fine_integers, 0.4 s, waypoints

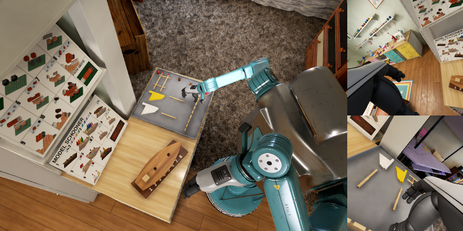R 232 -517 113, 0 0 -100, 65 -76 0, 60, tips 15 9 125, 21 84 125, 4 84 126. L 448 71 670, 0 0 -100, -100 0 0, 96, tips 15 12 123, 21 -106 124, 4 -106 125. Base. Camera 568 146 1273, -15 -44 -88, -95 33 0
23237,-51721,11312,29466,10879,26,6008,1489,888,12463,2114,8410,12519,441,8381,12572,44802,7078,66993,22195,-22176,-26,9600,1520,1199,12310,2117,-10567,12423,409,-10621,12529,0,0,0

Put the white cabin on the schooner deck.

8721,-58118,7877,30999,4882,-30,6032,1505,927,12459,2110,8404,12519,445,8401,12575,44805,7071,67016,22199,-22183,-28,9600,1520,1199,12310,2117,-10567,12423,409,-10621,12529,3,-1,0
